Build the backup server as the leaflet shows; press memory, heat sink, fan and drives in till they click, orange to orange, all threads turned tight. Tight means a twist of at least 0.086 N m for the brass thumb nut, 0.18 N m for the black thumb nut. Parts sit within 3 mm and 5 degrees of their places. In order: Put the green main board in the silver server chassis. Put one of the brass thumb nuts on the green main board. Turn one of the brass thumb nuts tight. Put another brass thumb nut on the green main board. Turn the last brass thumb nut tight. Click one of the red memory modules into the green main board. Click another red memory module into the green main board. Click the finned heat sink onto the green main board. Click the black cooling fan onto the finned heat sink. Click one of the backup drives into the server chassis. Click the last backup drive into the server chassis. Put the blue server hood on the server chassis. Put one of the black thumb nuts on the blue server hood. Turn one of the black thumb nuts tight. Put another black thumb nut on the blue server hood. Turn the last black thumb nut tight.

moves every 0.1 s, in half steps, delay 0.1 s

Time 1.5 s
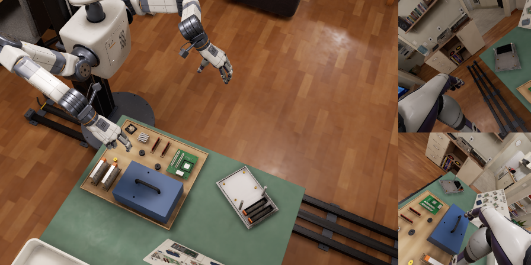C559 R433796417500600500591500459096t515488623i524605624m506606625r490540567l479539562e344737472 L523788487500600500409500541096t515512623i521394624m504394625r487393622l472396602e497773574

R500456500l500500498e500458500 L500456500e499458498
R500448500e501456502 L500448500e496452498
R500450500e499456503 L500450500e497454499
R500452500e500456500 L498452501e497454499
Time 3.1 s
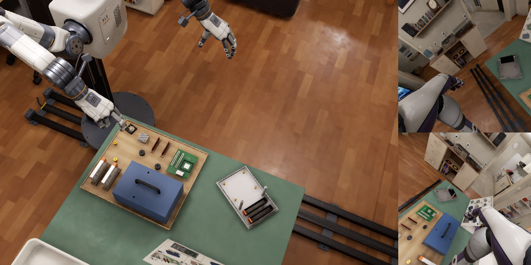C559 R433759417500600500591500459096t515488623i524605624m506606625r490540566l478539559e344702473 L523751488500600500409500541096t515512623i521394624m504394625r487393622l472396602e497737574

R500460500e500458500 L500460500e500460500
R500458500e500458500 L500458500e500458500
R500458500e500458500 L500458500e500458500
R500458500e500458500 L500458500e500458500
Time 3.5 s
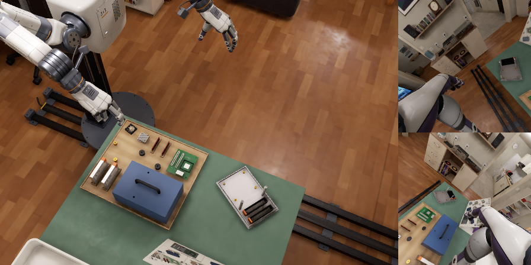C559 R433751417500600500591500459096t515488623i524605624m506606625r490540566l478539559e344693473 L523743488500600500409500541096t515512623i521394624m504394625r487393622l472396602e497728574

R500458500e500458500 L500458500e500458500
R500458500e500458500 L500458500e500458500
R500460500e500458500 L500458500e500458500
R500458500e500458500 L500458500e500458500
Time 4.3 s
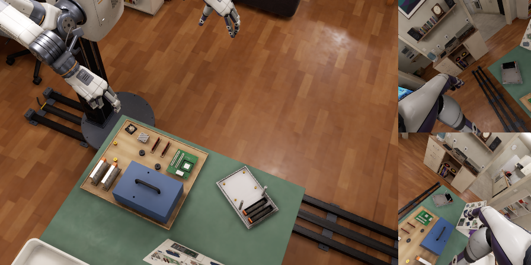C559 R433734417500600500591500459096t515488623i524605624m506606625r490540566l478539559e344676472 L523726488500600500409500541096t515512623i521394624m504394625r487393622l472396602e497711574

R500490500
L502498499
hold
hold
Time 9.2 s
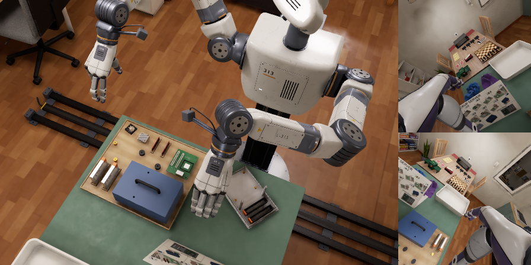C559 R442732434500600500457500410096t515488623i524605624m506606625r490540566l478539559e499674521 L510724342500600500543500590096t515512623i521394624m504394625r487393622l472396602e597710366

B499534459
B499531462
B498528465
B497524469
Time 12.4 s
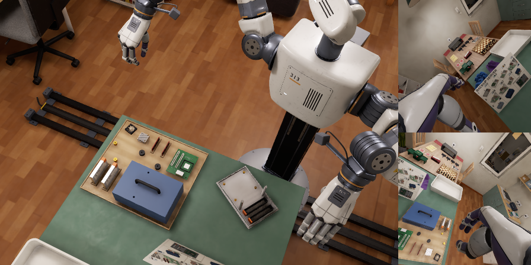C559 R459732458500600500438500422020t515529624i524564625m506564625r490540566l478539559e535674531 L582724323499600500562500578096t515512623i521394624m504394625r487393622l472396602e666722335

Rt500499500i500502500 L528500489
Ri500501500
hold
hold
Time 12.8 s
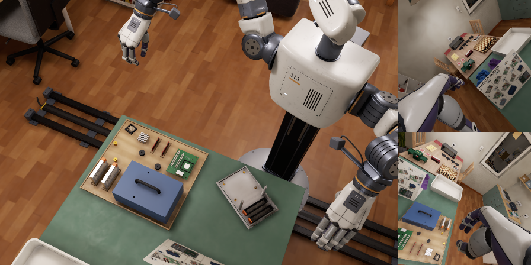C559 R459732458500600500438500422022t515528624i524565625m506565625r490541566l478539559e535674531 L585724322500600500562500578096t515512623i521394624m504394625r487393622l472396602e669722335

hold
R502500499
R500504493497496499500
R496512483491492501500e485510507
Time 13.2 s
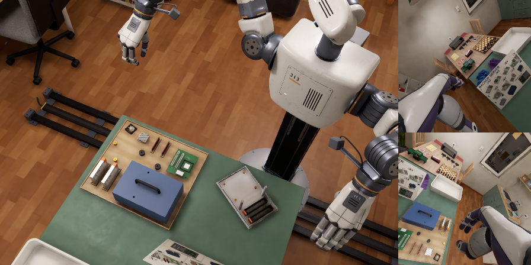C559 R459732458500600500438500421022t515528624i524565625m506565625r490541566l478539559e535674531 L585724322500600500562500578096t515512623i521394624m504394625r487393622l472396602e669722335

R493520471485486503500e476516511
R493528459480482506500e465524513
R491534449476478506500e456534517
R490538440469478508500e447544518
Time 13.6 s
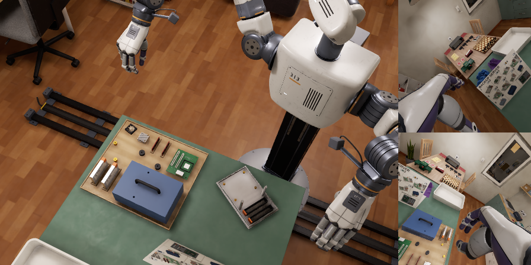C559 R458737449498599486449487415022t515528624i524565625m506565625r490541566l478539559e527679533 L585724322500600500562500578096t515512623i521394624m504394625r487393622l472396602e669722335

R489542435464480511500e441554519
R485546433461484513500e436564522
R483550433461490513500e432574520
R480556436462498515500e430584517
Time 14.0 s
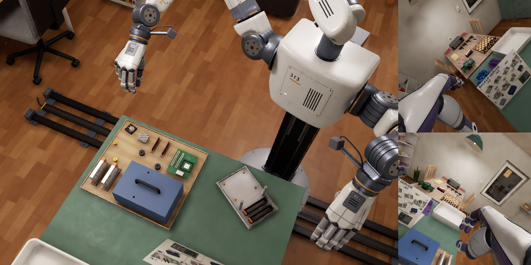C559 R455746434493592461461461416022t515528624i524565625m506565625r490541566l478539559e514692536 L585724322500600500562500578096t515512623i521394624m504394625r487393622l472396602e669722335

R481566441467506515500e432594516
R480578451475514514500
R486592459487520509500
R494604466496522505500e446612497
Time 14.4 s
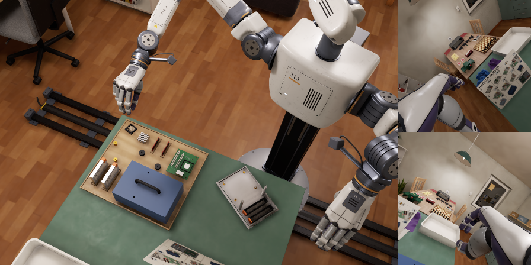C559 R451761423482582446459444428022t515528624i524565625m506565625r490541566l478539559e501711538 L585724322500600500562500578096t515512623i521394624m504394625r487393622l472396602e669722335

R506616472506522501500e452624495
R520624480517520496500e461624492
R535626484524516494500e469618485
R551626486531510489500
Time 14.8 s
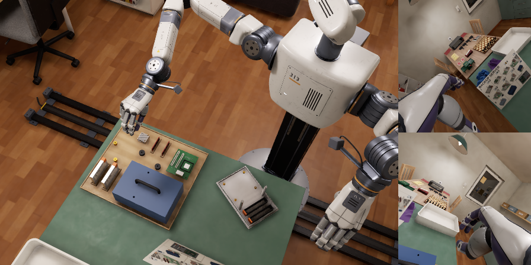C559 R454787419477587457447451430022t515528624i524565625m506565625r490541566l478539559e492736536 L585724322500600500562500578096t515512623i521394624m504394625r487393622l472396602e669722335

R566618488535502487500
R578610492535496484500
R584594493533490485500e497592473
R586582497531486485500e503584475
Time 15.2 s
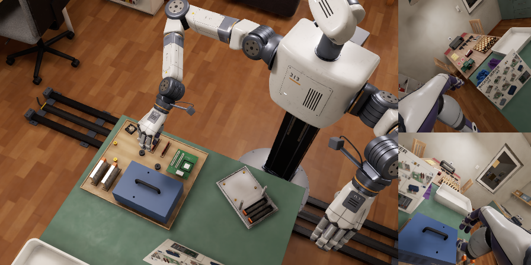C559 R470810418487597479445475420022t515528624i524565625m506565625r490541566l478539559e490758530 L585724322500600500562500578096t515512623i521394624m504394625r487393622l472396602e669722335

R583566499529484486500e505574475
R575554502525482486500e508562476
R564540499521482489500e506550480
R550528501515486490500e505536482
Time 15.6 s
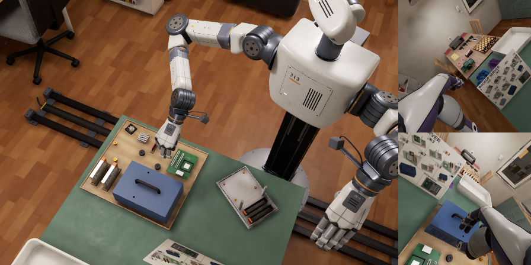C559 R484821419496600494453493412022t515528624i524565625m506565625r490541566l478539559e491768527 L585724322500600500562500578096t515512623i521394624m504394625r487393622l472396602e669722335

R533516500510490493500e502522489
R516508502e502512496
hold
R500500500
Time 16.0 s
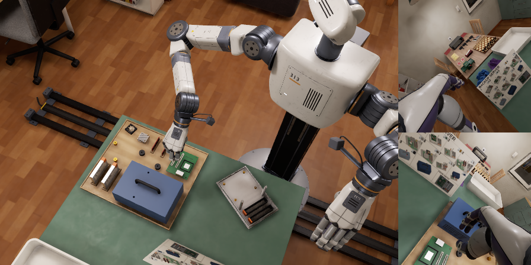C559 R491824419500600500458500409022t515528624i524565625m506565625r490541566l478539559e492774524 L585724322500600500562500578096t515512623i521394624m504394625r487393622l472396602e669722335

hold
hold
R500522500498500501500
R500548500
R501580502497500502500
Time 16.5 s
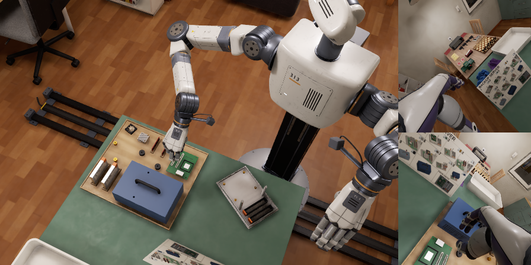C559 R491827419500600499458499409022t515528624i524565625m506565625r490541566l478539559e493776524 L585724322500600500562500578096t515512623i521394624m504394625r487393622l472396602e669722335

R498598501495500503500
R501608502493500504500
R501602502493500504500
R501582502
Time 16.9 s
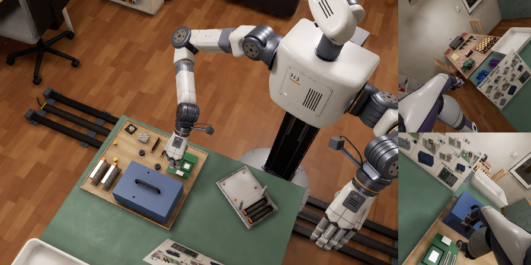C559 R491847419498600496458495409022t515528624i524565625m506565625r490541566l478539559e499786525 L585724322500600500562500578096t515512623i521394624m504394625r487393622l472396602e669722335

R501556502497502502500
R500530500
R500510500498500501500
hold
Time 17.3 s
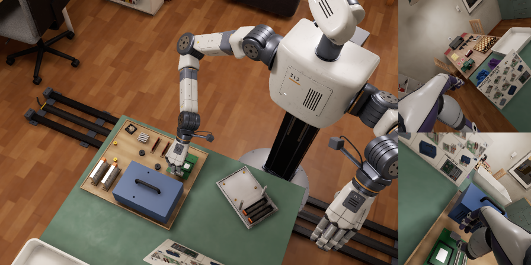C559 R491857419497600494458493410022t515528624i524565625m506565625r490541566l478539559e502790525 L585724322500600500562500578096t515512623i521394624m504394625r487393622l472396602e669722335

hold
R500500500
R499506498
R497518495
R497526492
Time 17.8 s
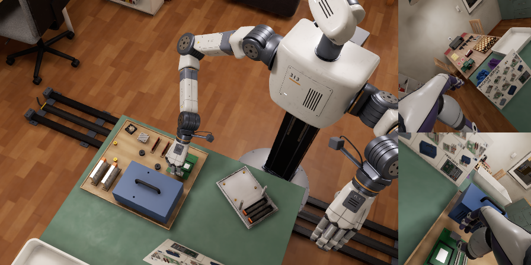C559 R491857419497600494458493409022t515528624i524565625m506565625r490541566l478539559e502790525 L585724322500600500562500578096t515512623i521394624m504394625r487393622l472396602e669722335

R498530494
R501528497
R500522500
R500516500t500504500i500495500m500495500
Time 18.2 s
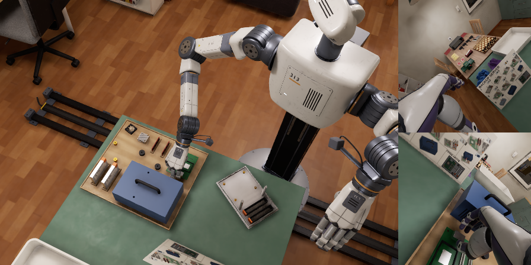C559 R490863418497600494458493409022t515528624i524565625m506565625r490541566l478539559e504794523 L585724322500600500562500578096t515512623i521394624m504394625r487393622l472396602e669722335

R500510500
R500504500499498498500t500504500i500495500m500495500
Rt500499500i500495500m500494500
R500500500500500500500t500505499i499497499m500497499
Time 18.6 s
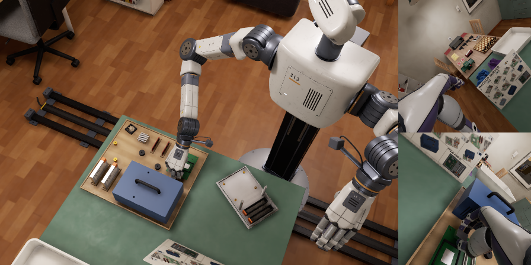C559 R490865418497600493459493409016t515530624i524561626m506561626r490541566l478539559e504794522 L585724322500600500562500578096t515512623i521394624m504394625r487393622l472396602e669722335

R500502500500502500500t501512497i499495498m500495497r500500497l501501498
R501498502t502519494i499494497m500494496
R500492500r500500497l501501497
R500484500i499492498m500492497r500500497
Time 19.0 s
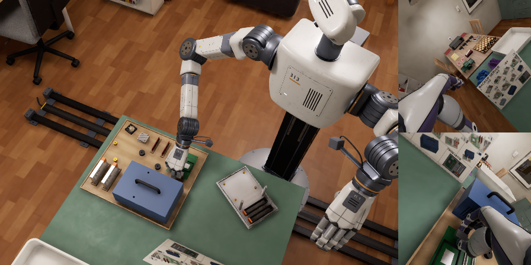C559 R490865418497600493458493409013t515532624i524560625m506560625r490541563l479540557e504794523 L585724322500600500562500578096t515512623i521394624m504394625r487393622l472396602e669722335

R500476500l501500498
R500476500r500500497l500500498
Rl500500498
hold
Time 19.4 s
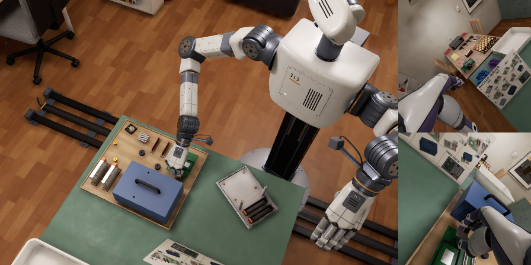C559 R490861418497600493458493410013t515532624i524560626m507560625r490541560l479540555e503792523 L585724322500600500562500578096t515512623i521394624m504394625r487393622l472396602e669722335

Ri498492497r500501497l500501498
hold
R503498501500498500500
R516488499500484500500r500501498l500501498
R532480498503468501500
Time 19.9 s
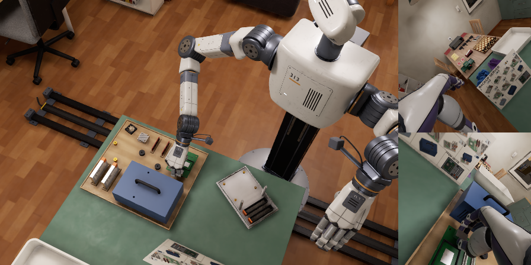C559 R491860418497600493460493409013t515532624i523560625m507560625r490541557l478541552e502791524 L585724322500600500562500578096t515512623i521394624m504394625r487393622l472396602e669722335

R546480497503454501500
R554486499502446499500
R555490500501442497500
R554492499499442498500
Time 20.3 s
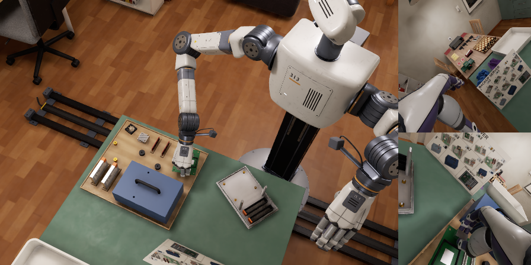C559 R501857418499600494492494401013t515532624i523560625m507560625r490542556l478542551e495782522 L585724322500600500562500578096t515512623i521394624m504394625r487393622l472396602e669722335

R556494497500442500500
R558496498502442499500
R558498498502440499500
R557498496502440499500
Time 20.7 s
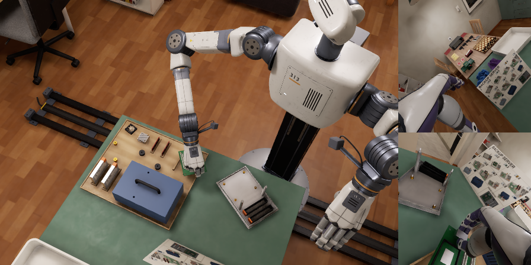C559 R512856418502600495532495406013t515532624i523560625m507560625r490542556l478542551e490778517 L585724322500600500562500578096t515512623i521394624m504394625r487393622l472396602e669722335

R557500496502440499500
R559500495502440499500
R560500497500440500500
R558500498500442500500
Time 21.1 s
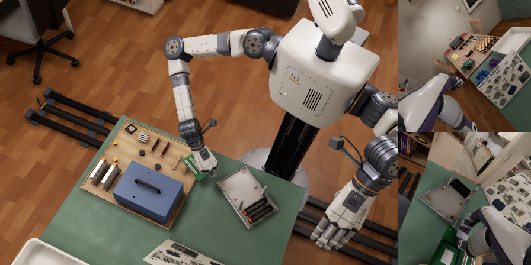C559 R524856417503600497569495428013t515532624i523560625m507560625r490542556l478542551e489782509 L585724322500600500562500578096t515512623i521394624m504394625r487393622l472396602e669722335

R558502498500442500500
R556502497501442502500e498520442
R557504496501442502500
R557504496501442502500
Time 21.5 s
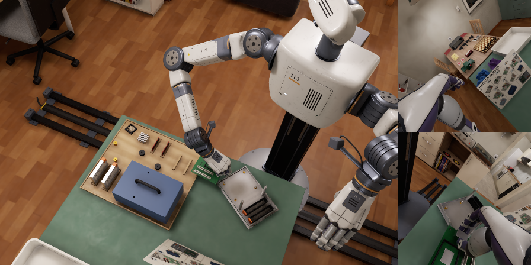C559 R536857417504600498592496462013t515532624i523560625m507560625r490542556l478542551e489786497 L585724322500600500562500578096t515512623i521394624m504394625r487393622l472396602e669722335

R560504497502442499500
R557504496500442500500
R557506496501442502500
R557508499501442502500
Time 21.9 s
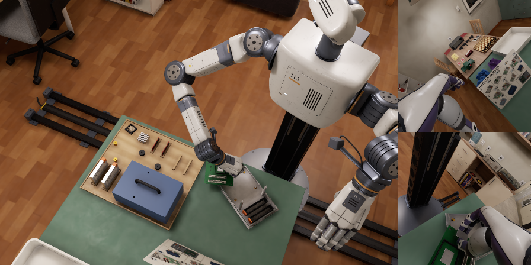C559 R548858417504600500600496502013t515532624i523560625m507560625r490542556l478542551e492792483 L585724322500600500562500578096t515512623i521394624m504394625r487393622l472396602e669722335

R557510499501442502500
R556514497500444500500
R548518497500452500500
R537520498500464500500
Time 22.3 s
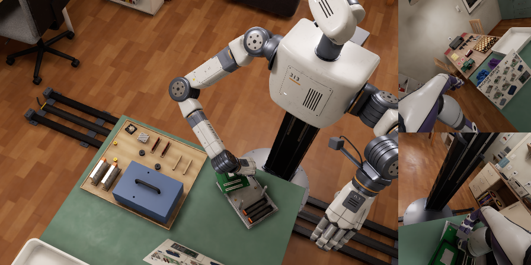C559 R558860417503600501592496538013t515532624i523560625m507560625r490542556l478542551e496795472 L585724322500600500562500578096t515512623i521394624m504394625r487393622l472396602e669722335

R522514500500478500500 L500500500
R509506499
hold
hold
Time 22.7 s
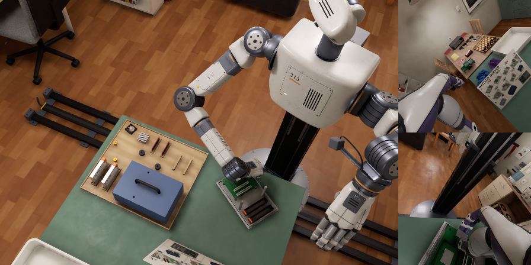C559 R563863417503600502584496554013t515532624i523560625m507560625r490542556l478542551e500798465 L585724322500600500562500578096t515512623i521394624m504394625r487393622l472396602e669722335

hold
R500502496
R501504490
R501508490499500498500
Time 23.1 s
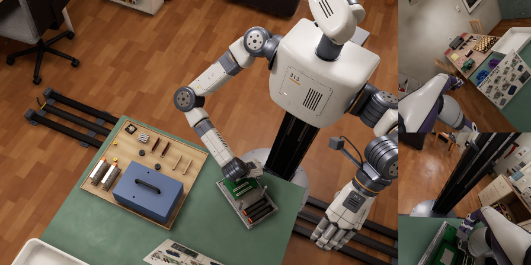C559 R563863416503600502584496553013t515532624i523560625m507560625r490542556l478542551e500798464 L585724322500600500562500578096t515512623i521394624m504394625r487393622l472396602e669722335

R500510496
R500514500
R501514502
R500510500
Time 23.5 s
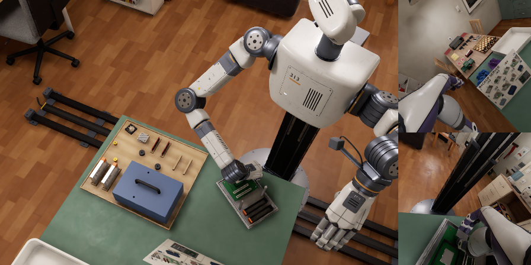C559 R564866415504600502584496554013t515532624i523560625m507560625r490542556l478542551e501799464 L585724322500600500562500578096t515512623i521394624m504394625r487393622l472396602e669722335

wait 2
Rt501513496i500495498m499494497r500501500
Rt500504499i500498499m500498499
Rt500499500i500501500m500501500r500499500
Rt500497500i499503500m500503500r500499500
hold
Rm500502500
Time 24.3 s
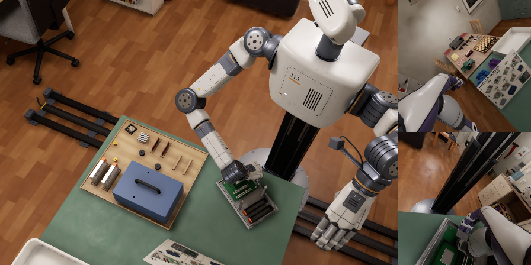C559 R563866415504600501584496554019t515529624i523563625m507563625r490542556l478542551e502799464 L585724322500600500562500578096t515512623i521394624m504394625r487393622l472396602e669722335

Ri500502500m500503500r500500502l500499501
R498490501500502500500m500502500l500499504e492492498
R494472502500506500500r500499506l500499503
R474460505500520500500r500499504l501499505
R444458510500542500500
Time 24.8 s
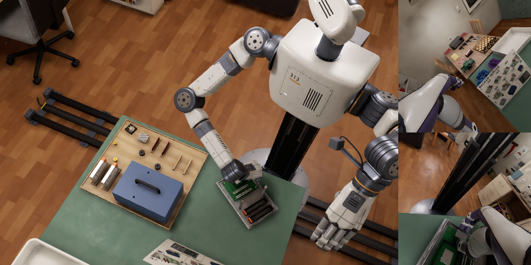C559 R562863415504600501586496551021t515529624i523564625m507565625r490541560l478540554e498796466 L585724322500600500562500578096t515512623i521394624m504394625r487393622l472396602e669722335

R417462515500562500500r500500502l500500503
R407466518500574500500l500500502
R402470518500578500500r500500502
R401470516500578500500r500500502
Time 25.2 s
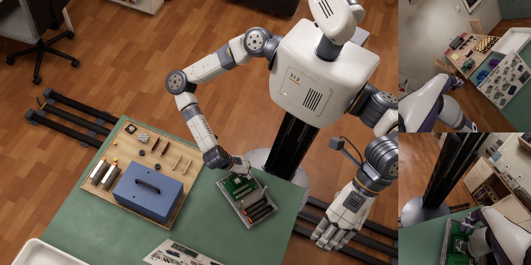C559 R546855418504600500600496508021t515529624i523565625m507565625r490541563l478540558e489789488 L585724322500600500562500578096t515512623i521394624m504394625r487393622l472396602e669722335

R401474516501578502500l500500501
R401476516501578502500r500500502e487440594
R398478516500578500500
R398478516500578500500l501499501
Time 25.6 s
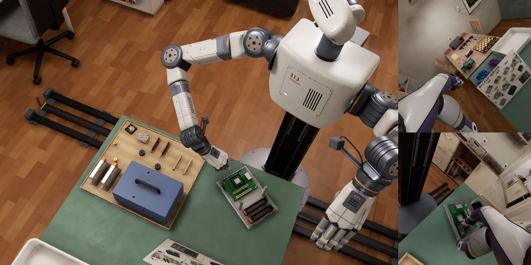C559 R525850421502600499589497454021t515529624i523565625m507565625r490541565l478540559e486777508 L585724322500600500562500578096t515512623i521394624m504394625r487393622l472396602e669722335

R399480517500578500500
R401482516501578502500
R401482516501580502500
R401484516500580500500
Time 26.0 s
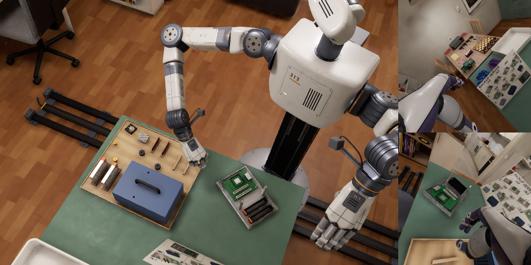C559 R504845424501600498550498413021t515529624i523565625m507565625r490540566l479539560e487766521 L585724322500600500562500578096t515512623i521394624m504394625r487393622l472396602e669722335

R401486516500578500500
R400488515501578502500
R401490516501578502500
R398490516500580500500
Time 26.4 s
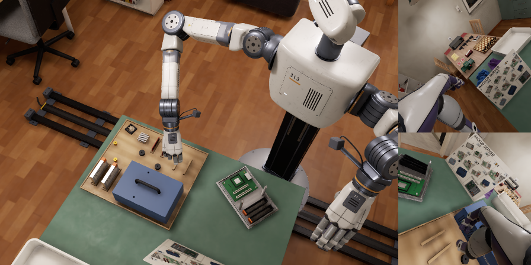C559 R486843426501600498503498400021t515529624i523565625m507565625r490540566l479539560e488761525 L585724322500600500562500578096t515512623i521394624m504394625r487393622l472396602e669722335

R400494515500580500500
R398496516501580502500
R398500516501580502500
R398504516502580499500
